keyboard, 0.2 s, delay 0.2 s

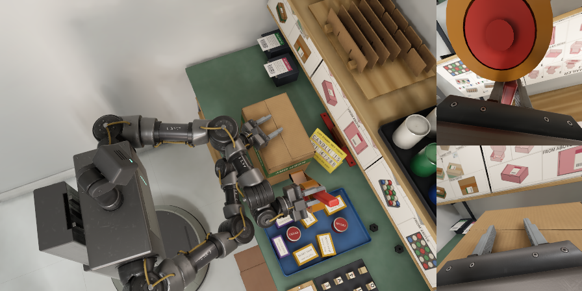R 184 1295 660, 80 19 57, 58 0 -81, 60. L 312 1192 351, 95 0 32, -27 -52 81, 22. Base. Camera 1535, -2 91 40, 100 3 0

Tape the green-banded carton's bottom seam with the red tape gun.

L> x22
